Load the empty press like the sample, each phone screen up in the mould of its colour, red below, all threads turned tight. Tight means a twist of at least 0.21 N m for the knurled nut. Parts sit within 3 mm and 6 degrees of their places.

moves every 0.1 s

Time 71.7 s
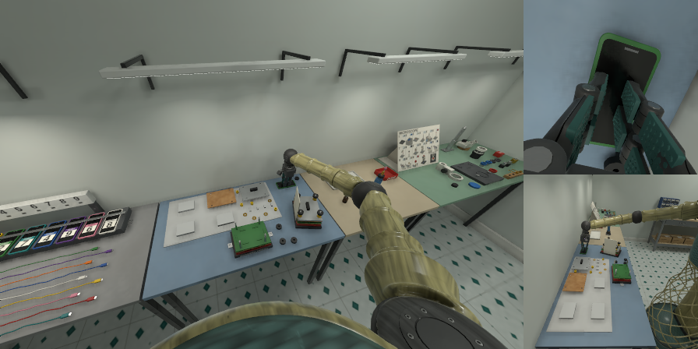C539 R542699473498600508474491596019e602619366

R502503491
hold
hold
hold
R500494500
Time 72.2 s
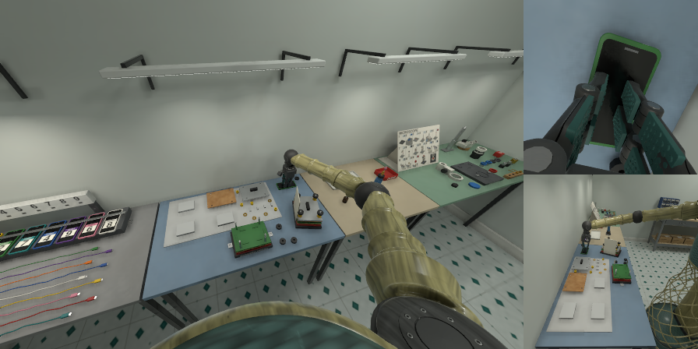C539 R542699472498600508474491596019e604619365

R500489500499500500540
R500489503495501499540
R499494504492501498540
R498497504494500498540
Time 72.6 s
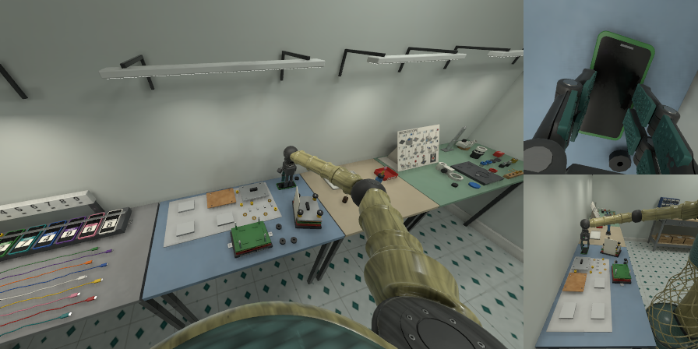C539 R542696473499600501475498597056e600617368

R499499501498500499517
hold
hold
hold
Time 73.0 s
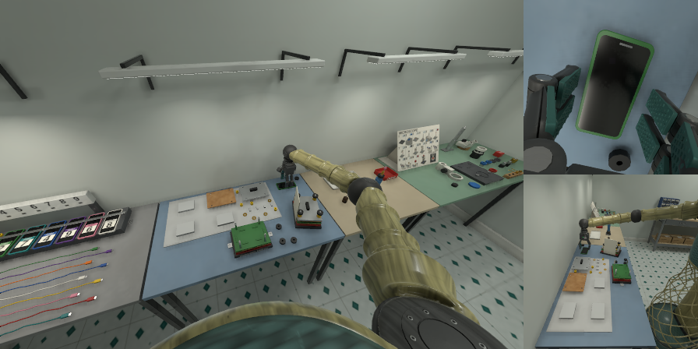C539 R542695473500600500475500597073e598617368

hold
hold
R499506499
R498514499
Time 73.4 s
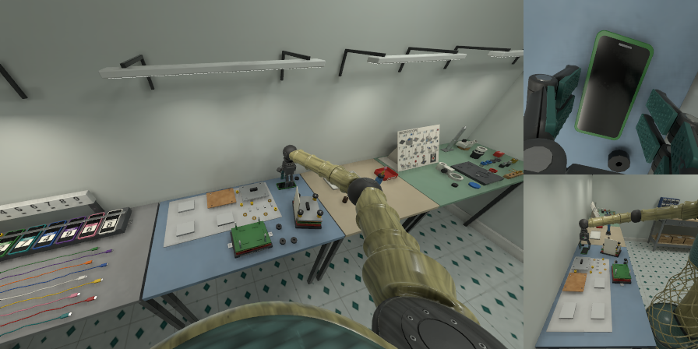C539 R542697473500600500475500597073e598617368

R499516499
R499512500
R499506500
hold
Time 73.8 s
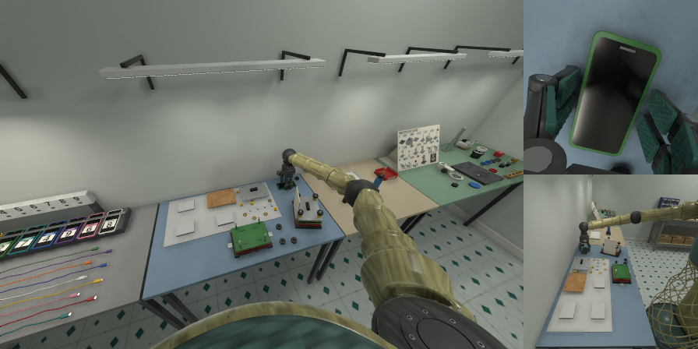C539 R542702473500600499475500597073e596619368

R500499499
R500499499500500500485
hold
hold
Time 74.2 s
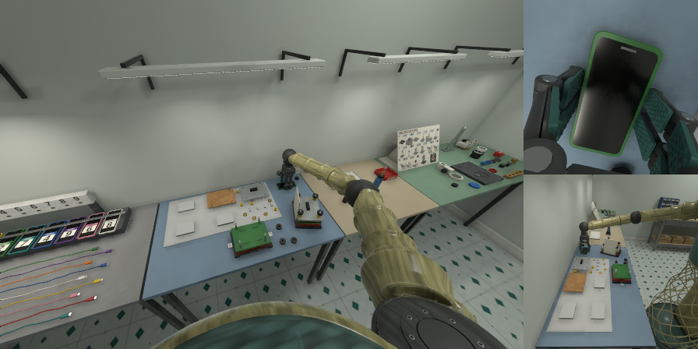C539 R542702473500600500475500597064e596619368

hold
hold
hold
R499491498500499500490
R497483495
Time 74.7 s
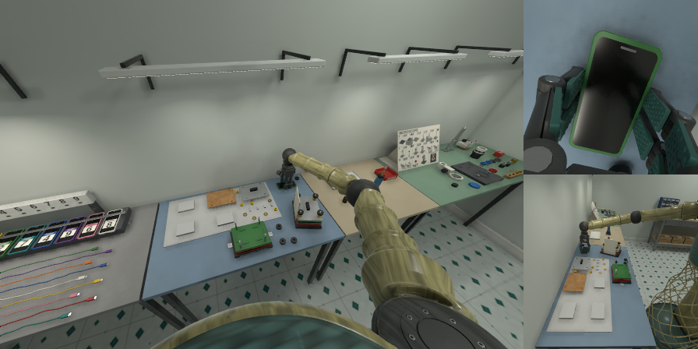C539 R542700472500600500474500597064e597619368

R491479485e515496495
R485481473
R481482464
R477482458
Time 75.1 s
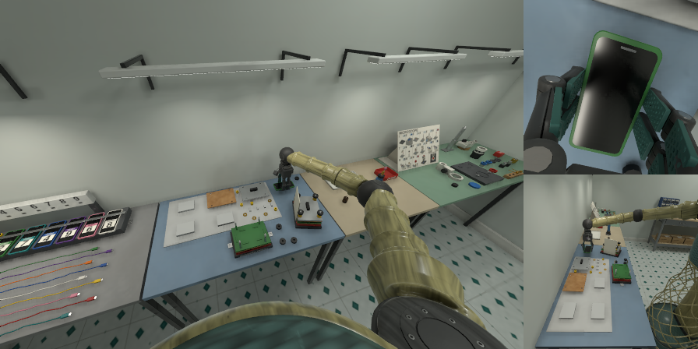C539 R535692459500600500474500597064e606617365

R474483455499499500500
R474483454e516501491
R474483454
R475483453
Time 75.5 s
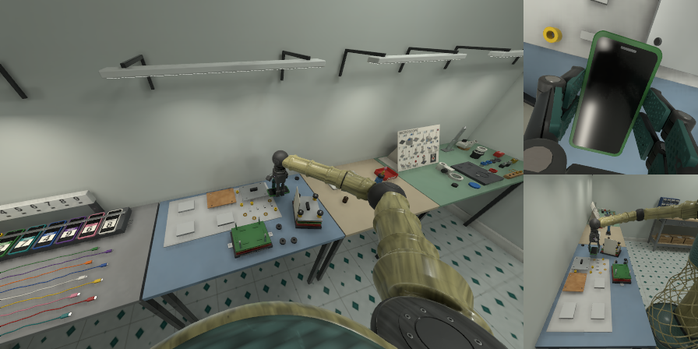C539 R524685439500600500474500596064e614616361

R475482454499499500500
R474483454
R474483454e504501497
R474483454e502503498
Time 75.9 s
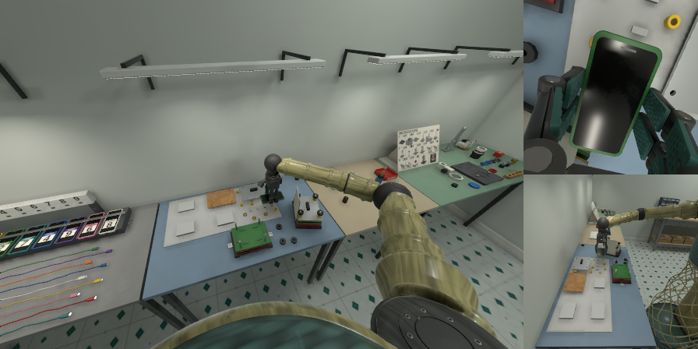C539 R513677419500600500473500596064e618615359

R474485453499499500500e499502500
R474486454e497502501
R473489452e495503502
R473493452499499500500e493505503
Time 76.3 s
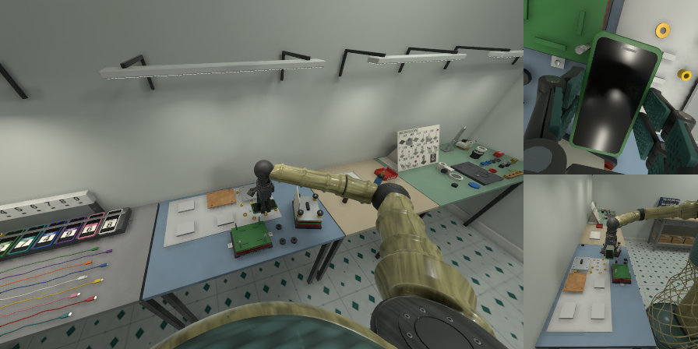C539 R502672398501600500472500596064e616616360

R473497452e489508504
R473500453e487510504
R476501457499499500500e486510504
R479500463e487509504
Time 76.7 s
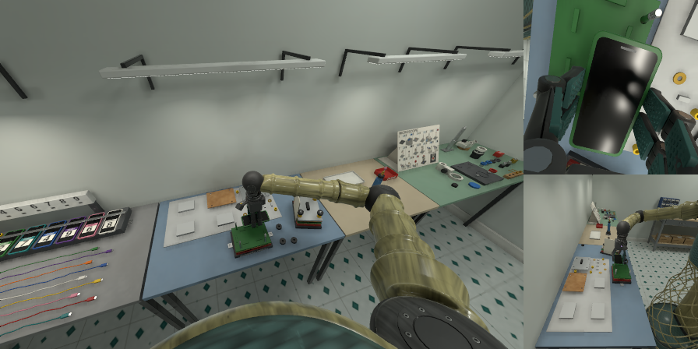C539 R491672379501600500470500595064e611619361

R483501471e488509503
R488502479
R493507487
R497513494
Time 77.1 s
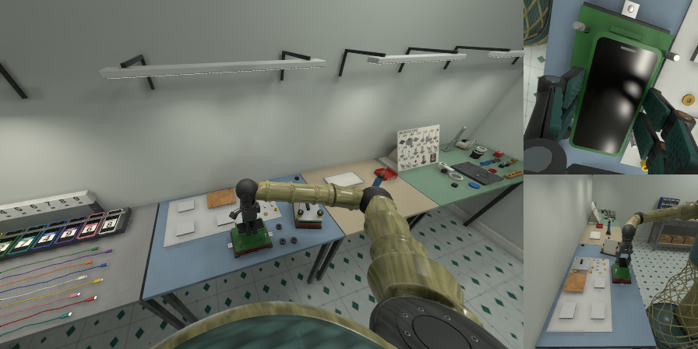C539 R487675370501600499470501595064e607623362

R499521498
R499526499
R499523500e501511495
R500516500e501510495
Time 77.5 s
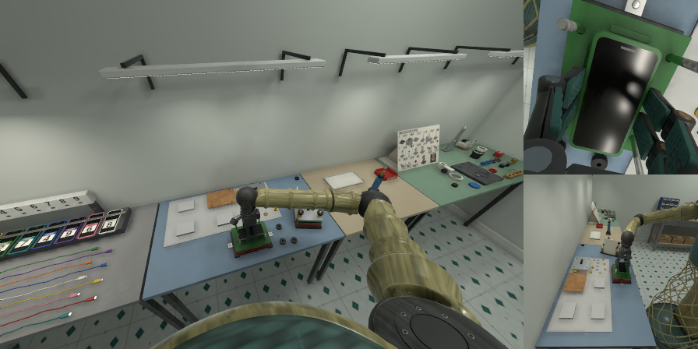C539 R487685370501600499470501595064e607627360

R500508499
hold
hold
hold
R499503501
